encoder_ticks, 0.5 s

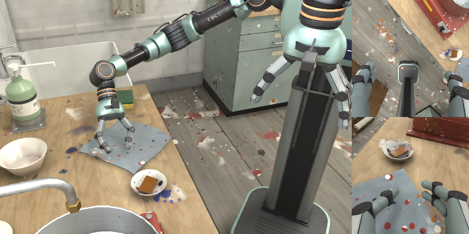R joints 6 57 70 102 -67 2, 533 -495 51, 51 53 -68, 81 -55 17, 41, tips 0 -30 145, 12 29 147, -12 28 146. L joints 103 -23 13 6 -116 115, 624 -13 395, -1 0 -100, 0 -100 0, 126, tips 0 75 145, 12 -74 147, -12 -74 147. Torso joints 777. Camera 1158 24 716, -73 -37 -57, -46 89 0
2118,2694,2847,3209,1286,2067,41,0,-30,145,12,29,147,-12,28,146,3222,1785,2201,2113,732,3356,126,0,75,145,12,-74,147,-12,-74,147,777

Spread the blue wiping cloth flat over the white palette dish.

2067,2648,2909,3197,1348,2084,42,0,-30,145,12,29,146,-12,29,146,3226,1784,2192,2114,737,3357,126,0,75,145,12,-74,147,-12,-74,147,777
